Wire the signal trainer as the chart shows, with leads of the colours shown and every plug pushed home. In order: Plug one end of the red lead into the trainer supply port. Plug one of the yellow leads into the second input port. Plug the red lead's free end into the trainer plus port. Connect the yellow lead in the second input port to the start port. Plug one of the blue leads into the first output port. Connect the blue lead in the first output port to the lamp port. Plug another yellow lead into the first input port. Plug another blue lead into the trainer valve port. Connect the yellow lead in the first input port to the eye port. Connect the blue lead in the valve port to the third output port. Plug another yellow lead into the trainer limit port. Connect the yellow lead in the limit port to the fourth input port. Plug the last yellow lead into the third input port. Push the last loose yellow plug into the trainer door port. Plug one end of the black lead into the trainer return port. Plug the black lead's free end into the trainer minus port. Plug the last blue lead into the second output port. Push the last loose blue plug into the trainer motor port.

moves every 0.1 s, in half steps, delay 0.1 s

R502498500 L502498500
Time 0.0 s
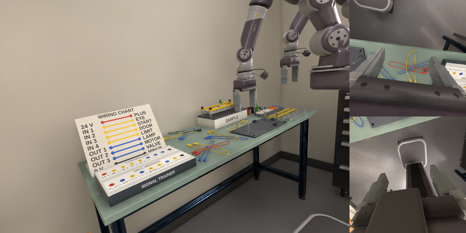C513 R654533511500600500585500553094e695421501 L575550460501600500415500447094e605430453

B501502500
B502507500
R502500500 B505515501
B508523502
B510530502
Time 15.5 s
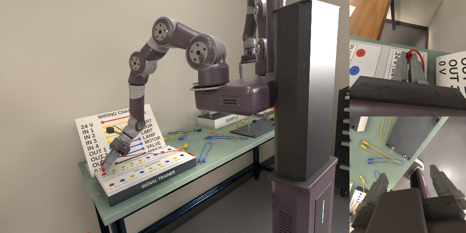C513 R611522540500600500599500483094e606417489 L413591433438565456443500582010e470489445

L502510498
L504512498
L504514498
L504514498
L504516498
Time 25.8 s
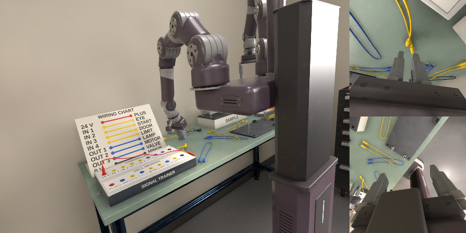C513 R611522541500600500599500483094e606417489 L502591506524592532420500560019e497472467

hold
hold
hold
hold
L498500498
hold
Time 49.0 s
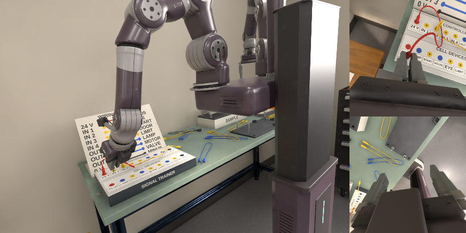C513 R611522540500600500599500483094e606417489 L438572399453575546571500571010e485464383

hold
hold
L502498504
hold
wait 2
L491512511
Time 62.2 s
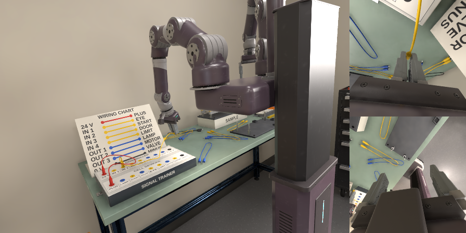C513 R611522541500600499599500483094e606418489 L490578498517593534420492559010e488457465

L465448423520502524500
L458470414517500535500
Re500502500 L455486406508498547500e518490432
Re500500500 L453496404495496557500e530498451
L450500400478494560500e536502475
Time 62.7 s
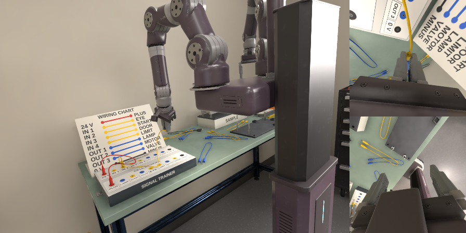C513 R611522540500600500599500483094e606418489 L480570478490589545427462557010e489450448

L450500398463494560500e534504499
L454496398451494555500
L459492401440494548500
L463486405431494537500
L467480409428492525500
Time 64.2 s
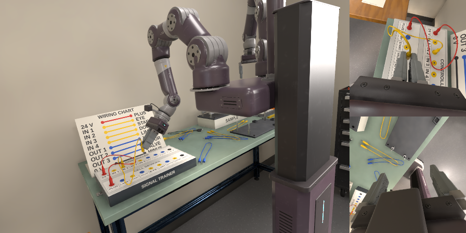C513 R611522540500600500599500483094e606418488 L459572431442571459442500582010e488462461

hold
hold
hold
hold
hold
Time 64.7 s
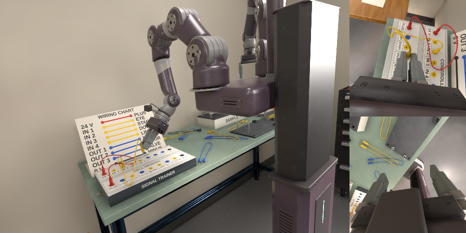C513 R611522541500600500599500483094e606418488 L459572431442571459442500582010e488463461

hold
hold
L489510489
L476522480
L463536469498500502500
L452548464
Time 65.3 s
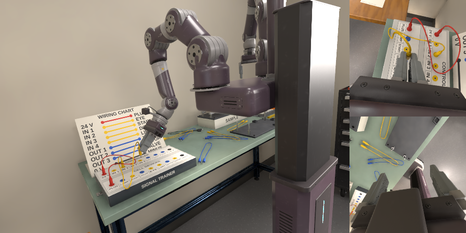C513 R611522541500600500599500483094e606418488 L455576429442571459442500582010e485465459

L455550466
L463546471500502502500
L480536484
L495524494
L502510498
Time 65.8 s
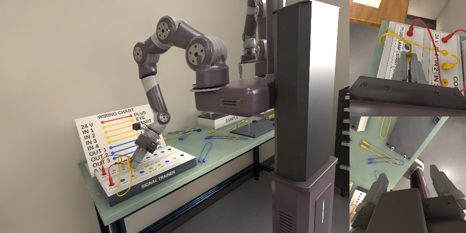C513 R611522540500600500599500483094e606418488 L446588422441570459443501582010e473479453

L502502498
hold
hold
L500502500
L500504500
L500508500
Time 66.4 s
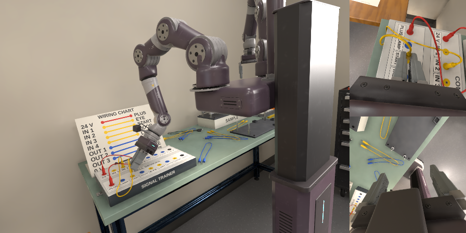C513 R611522540500600500599500483094e606418488 L446589422441570459443500582010e473480453

L502510500
L502510500
L500510498
L500512498
L500514498
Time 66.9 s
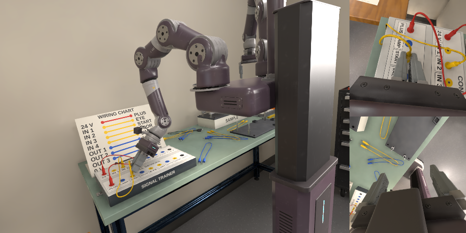C513 R611522540500600500599500483094e606418488 L446592423441569458443500582010e473483453

L500514498
L500516498
L500518498
L500518498502500498500
L500518498
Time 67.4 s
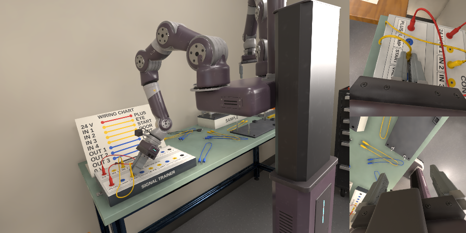C513 R612522541500600500599500483094e606418488 L446594423440568458443500582010e473487454

L500516498
L498502498502500498500
L498502498502500496500
hold
hold
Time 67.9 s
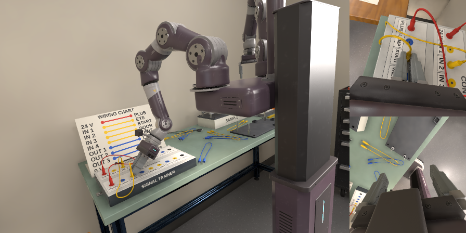C513 R611522541500600500599500483094e606418488 L446594423440568457442501582010e473486454

hold
hold
L500500498500500500500
hold
hold
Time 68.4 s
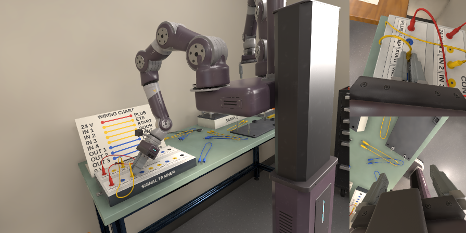C513 R611522541500600500599500483094e606418488 L446594423440568457442501582010e473486454

hold
L500498498
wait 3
R500500500502498500460 L502498498500500500510
R497506512504490496460 L502498498500500500508
R493516531509480491460
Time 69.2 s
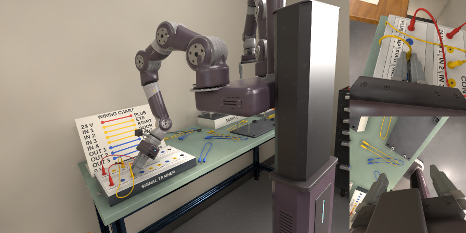C513 R611522541500600500599500485079e606418489 L446593422440568457442501582020e473486454

R483530556517466484460 L504492504502500500500
R473540577522454480466 L511480507504500498500
R456542584526446479500 L521460512
R441542580527444483500 L528438516
R426540569525444490500 L528420516504498500500
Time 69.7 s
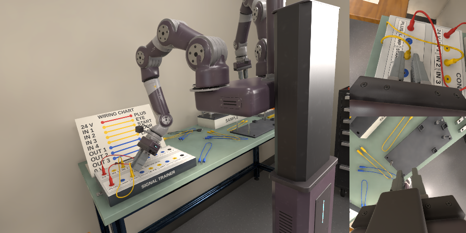C513 R605530557511598517598486517020e601424498 L448589424441570459443500582018e475481456

R415538558526444494500 L523408514510494499500
R404536545524444498500 L515404509524486498500
R397534534520444500500 L504408504542478494500
R395530520518448502500 L498424498553470491500
R396528508514450505500 L494440497561466488500
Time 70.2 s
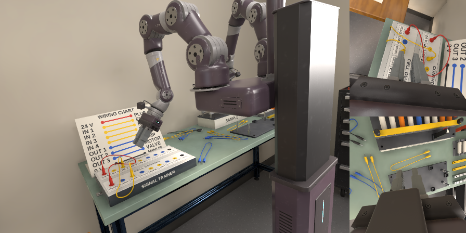C513 R581542572502592540576473558020e591433507 L453565428446578468435486575018e483451449

R395528496513450505500 L494460497559464486500
R390530486511448507500 L494472499557462485500
R389530474509448509500 L494470501554458479500
R392530462507448509500 L494460497552454473500
R399530451505450510500 L493442493545450470500
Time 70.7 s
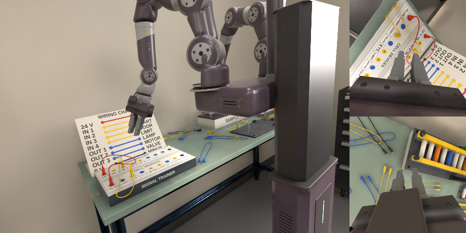C513 R552550570478587544544468584020e583444507 L452554429464593499412466534018e489433422

R406528440501450510500 L493426491537446466500
R411528432499452510500 L491420491527440463500
R415530426497452510500 L489422489513438463500
R422530417497452508500 L489424485497438466500
R433526408495454509500 L490430483485440471500
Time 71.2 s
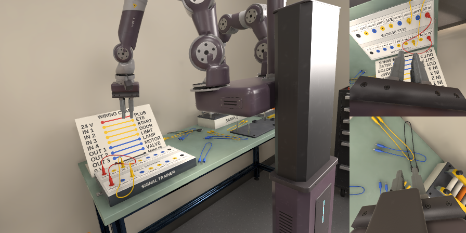C513 R525559552452584527502470595020e572451507 L449534427491599514404495471018e496420412

R443524401493454509500 L495444484484452479500
R450522396491454509500 L499464488487466489500
R458520391489454507500 L499482494491482495500
R467516387487454507500
R479514381486454505500
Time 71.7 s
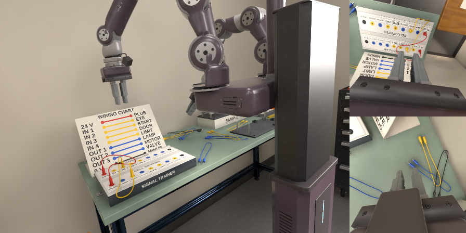C513 R510566524442581498464476590020e563455504 L448523424501600501418502442018e497418413

R487512381486454505500
R497512384484454503500e477518488
R509514387482456502500e477520488
R520518388482458500500e475522488
R526522387482458500500e471528489
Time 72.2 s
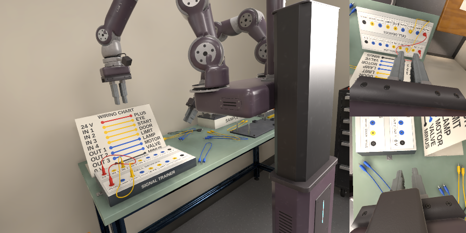C513 R509569496446578467434485573020e558459501 L447523424501600501418502442018e497419412

R534532390482458498500e471538487 Le500498500
R543538398484458498500
R547544405484462498500
R546548415484466496500
R536556438488474497500
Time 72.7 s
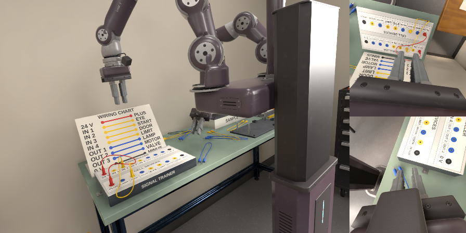C513 R519580466467570437410497543020e548472496 L447523424501600501418502442018e497419413

R525560462492484499500
R514550483496492500500
R508534495500498500500
R504516500
hold
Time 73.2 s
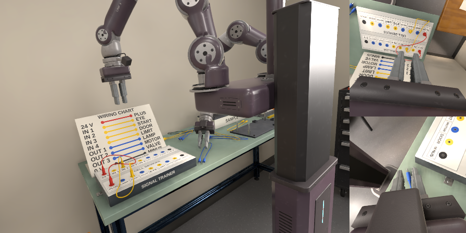C513 R523592459476567430406500533020e545485496 L447523424501600501418502442018e497419413

hold
hold
hold
hold
R504500502 L506498499
R506500503 L508498501
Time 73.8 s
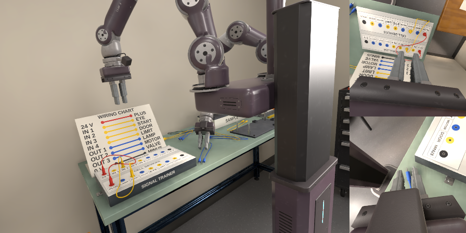C513 R523593459475568431406500533020e545485496 L447523424501600501418502442018e497419413

hold
hold
hold
R501510492504496500500
R503522486508492497500
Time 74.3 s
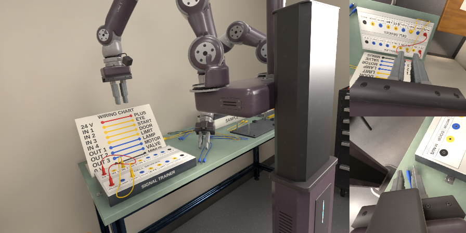C513 R523593460476568431406500533020e545485496 L448523424501600501418502442018e497418413

R502530484508494497500
R501534488506496499500
R503532494
R504526500502498500500
R502518502
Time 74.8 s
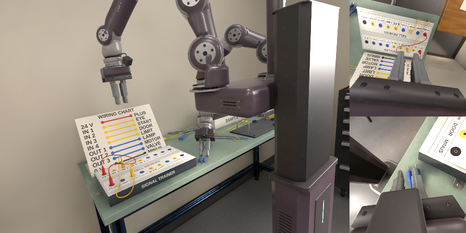C513 R524602457480571433404500529020e543491493 L448523424501600501418502442018e497418413

R502512500
R502506500
hold
hold
hold
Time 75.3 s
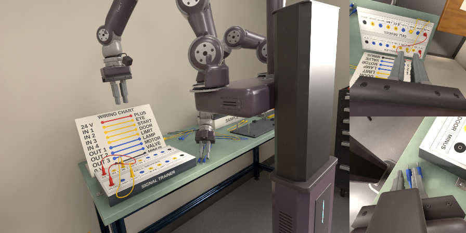C513 R524604457480572433404500528020e542494493 L448523424501600501418502442018e497418413

hold
R502504498 L504496500
R502508498
R502508500
R504504500500500500480
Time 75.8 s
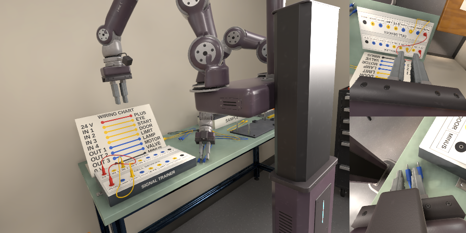C513 R523605456480572433404500528020e542495492 L448523424501600501418502442018e497418413

hold
hold
R502500500
R502498500
R502486500
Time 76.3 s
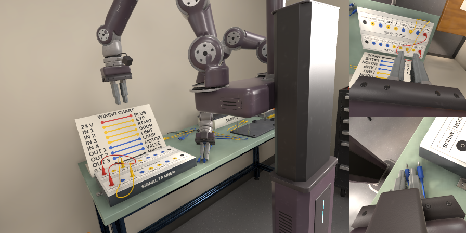C513 R524606457481572433404500528011e542495493 L448523424501600501418502442018e497418413

R502468500
R500442500500500502500
R496422500502496504500
R488410499513488507500
R478406498523480512500
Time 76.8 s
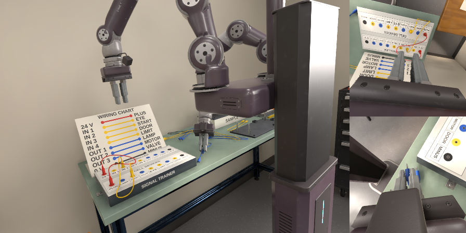C513 R522592457480573435404497527011e543484492 L448523424501600501418502442018e497418413

R466406499534470517500
R458414498540464522500
R452436498545460526500
R448462501549458528500
R444480501551458527500
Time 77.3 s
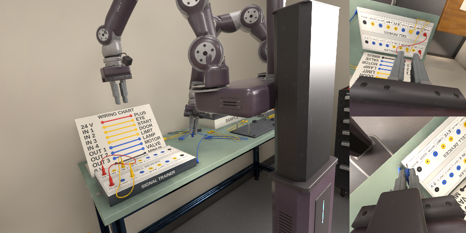C513 R511572457480589458404474491011e546456478 L448523424501600501418502442018e497418413

R442490501553458529500
R444494501551460529500
R448494501549462528500
R446492501551460529500
R442490499553458531500
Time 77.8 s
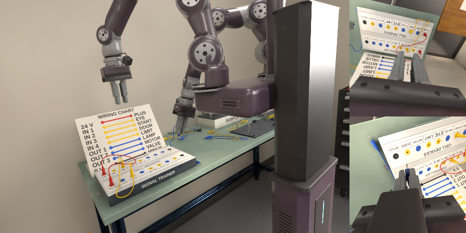C513 R496571458466594492425467442011e549455463 L448523424501600501418502442018e497418413

R440486498553458531500
R440480498553458531500
R442474497551460529500e512532477
R443474497547464528500e504532484 Le498498500
R452496498534472521500
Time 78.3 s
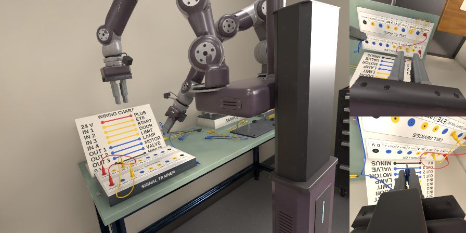C513 R478566458438577516466492406011e555466454 L448523424501600501418502442018e497418413

R462520502521482514500
R476528504511492507500
R488526505
R496516504
hold
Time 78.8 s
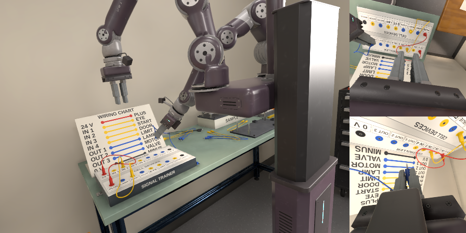C513 R471572458432571519474500404011e552475454 L448523424501600501418502442018e497418413

hold
hold
hold
hold
hold
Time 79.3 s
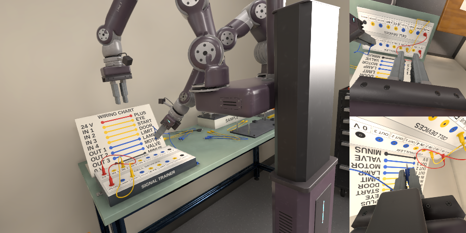C513 R471572458432571518474500404011e552475454 L448523424501600501418502442018e497418413

hold
hold
hold
R490512503500498504500
R476526506
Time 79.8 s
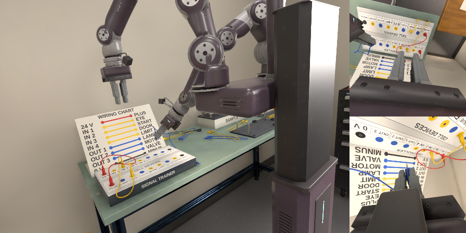C513 R471572458432571518474500403011e552475454 L448523424501600501418502442018e497418413

R461544510501500506500
R449554513503500510500
R453558512503500510500
R463552510501500508500
R480538504
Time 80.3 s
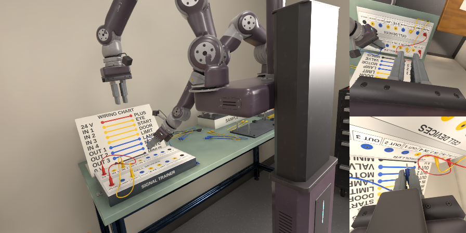C513 R459586461428566520474500403011e545491455 L448523424501600501418502442018e497418413

R496524500
R504512500
hold
hold
hold
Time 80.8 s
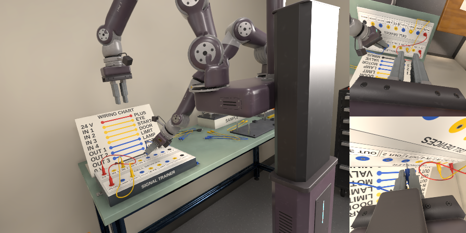C513 R457591461427565519474500403011e544499455 L448523424501600501418502442018e497418413

hold
hold
Re490494497
Re480484496 Le496500500
Re478484496
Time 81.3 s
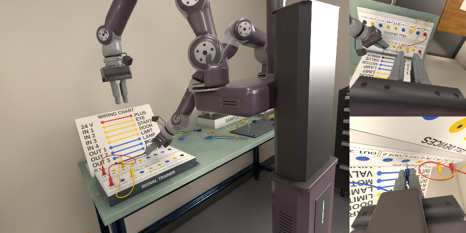C513 R457591461427565519474500403011e542498455 L448523424501600501418502442018e497418413

Re480486498 Le498502500
R500500500
R500504502
R500506502
R502508500
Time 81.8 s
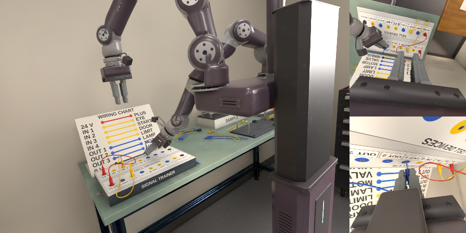C513 R457592462427566519474500403011e539497455 L448523424501600501418502442018e497418413

R502510500
R504512500
R504518500
R504522500
R504528500
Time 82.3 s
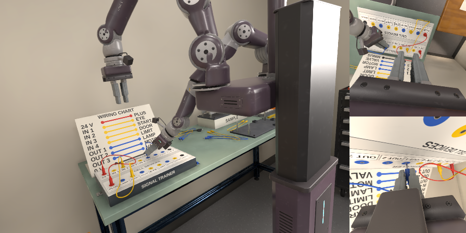C513 R457592462425563520474500403011e539499454 L448523424501600501418502442018e497418413

R506532499
R498500502500500500500
hold
hold
hold
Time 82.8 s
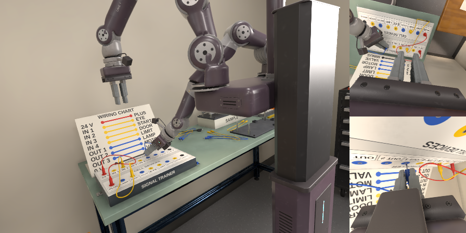C513 R456593462425563520474500404011e539499454 L447523424501600501418502442018e497418413

hold
hold
hold
hold
R504498500
R504496500
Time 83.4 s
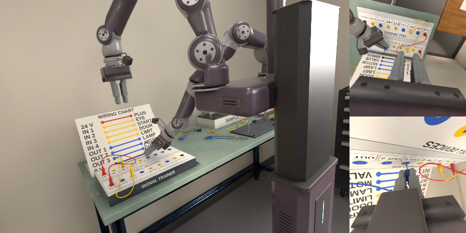C513 R456593462425563520474500404011e539499454 L448523424501600501418502442018e497418413

R506496497500500498500
R506496497
R506496499500500498500
R506498499
hold
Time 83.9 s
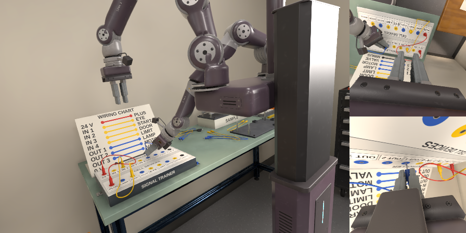C513 R457592462426564520474500404011e539498454 L448523424501600501418502442018e497418413

hold
R504498500
hold
hold
R502500502
R500502502
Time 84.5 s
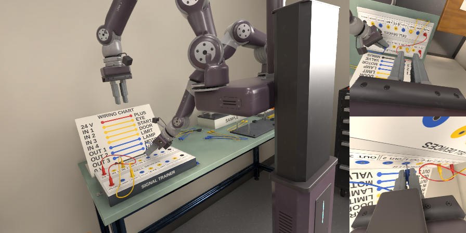C513 R457592462426564520474500404011e539498454 L448523424501600501418502442018e497418413

R502504502
R502506500
R502510500
R504512500
R504514500
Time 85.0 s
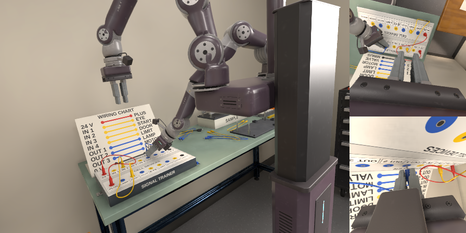C513 R457595462426563521474500404011e539500454 L448523424501600501418502442018e497418413

R502514500
hold
R500498500500500500500
hold
hold
